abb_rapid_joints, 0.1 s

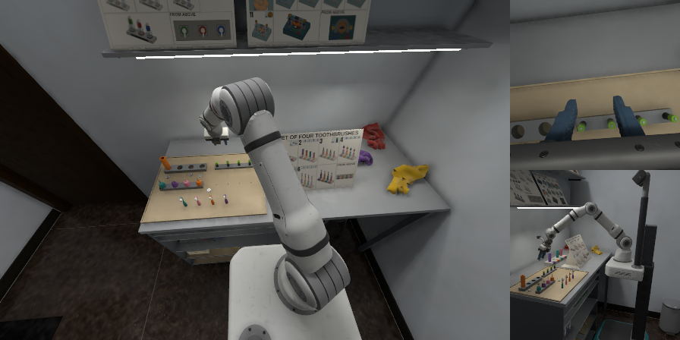R joints -28 44 86 -22 31 -134, 692 281 154, 40 -1 -92, -2 -100 0, 46. Torso joints 583. Base. Camera 0 145 759, 63 -4 -77, -7 -100 0
MoveAbsJ [-27.6,43.7,86.1,-22.2,31.2,-134.3], vmax, fine, tool0;
g_MoveTo 46.1;
Set_torso [582.8];
Set_base [0.0,0.0,0.0];

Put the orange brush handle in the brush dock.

MoveAbsJ [-31.7,45.7,82.3,-20.3,32.3,-138.0], vmax, fine, tool0;
